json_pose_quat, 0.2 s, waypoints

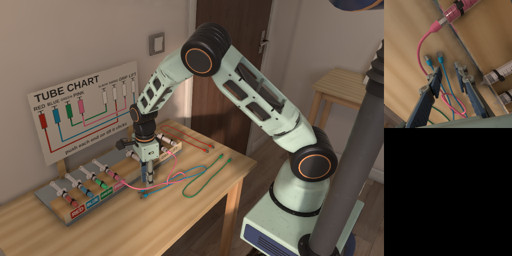R 507 119 37, -1 1 -100, 94 -34 -1, 32. Base. Camera -118 660 781, 53 -66 -53, -76 -64 4
{"arm": {"position": [0.507, 0.119, 0.037], "rotation": [0.006, -0.819, -0.574, 0.003], "gripper": 0.032}, "base": [0.000, 0.000, 0.000]}

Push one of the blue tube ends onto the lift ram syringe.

{"arm": {"position": [0.507, 0.119, 0.031], "rotation": [0.005, -0.820, -0.572, 0.002]}}
